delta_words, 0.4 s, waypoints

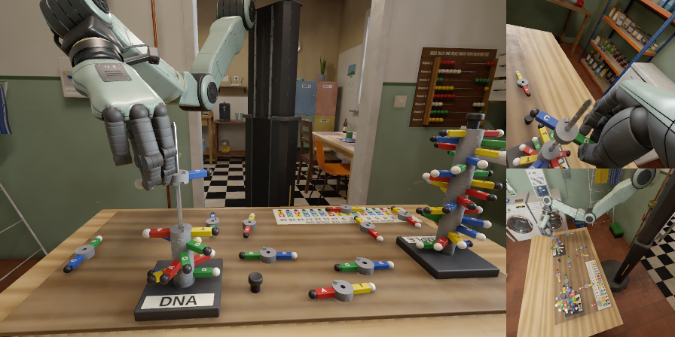R -147 107 357, 8 99 7, 65 0 -76, 10, tips 20 41 149, 31 70 150, 8 70 149, -14 51 70. Base. Camera 342, 0 26 96, 100 -1 0

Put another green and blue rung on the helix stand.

R down 72 close 10t501507498i499495499m500497499r500501498 B500500500
